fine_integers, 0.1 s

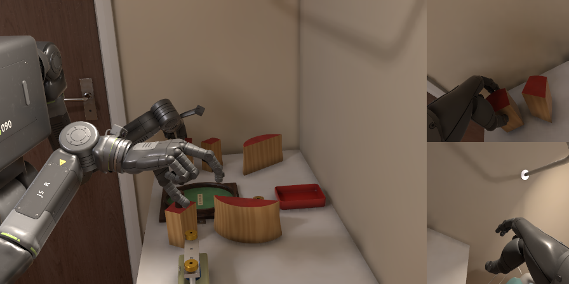R 483 -123 281, 64 0 -77, 77 0 64, 70, tips 15 4 125, 23 89 126, 6 89 125, -10 40 66, -22 39 59. L 279 584 90, 10 28 -95, 25 -93 -25, 52, tips 15 -14 124, 23 -81 125, 6 -81 125, -10 -40 63, -21 -39 57. Base. Camera 652 -878 653, -17 92 -35, 99 16 -6
48310,-12259,28090,18199,18131,6600,6984,1499,429,12469,2334,8920,12566,631,8906,12535,-969,4036,6615,-2165,3884,5905,27897,58365,8992,-28415,-3472,-1936,5168,1517,-1434,12434,2336,-8119,12500,573,-8085,12492,-976,-4002,6252,-2081,-3937,5658,0,0,0

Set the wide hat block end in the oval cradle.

48315,-12271,28092,18196,18125,6610,7025,1513,409,12480,2331,8937,12565,627,8946,12537,-971,4040,6631,-2143,3883,5905,27991,58347,11887,-28388,-3473,-1957,3690,1921,-5713,11113,2166,-5783,12107,538,-5952,11916,-976,-4002,5952,-2081,-3937,5458,-14,11,0
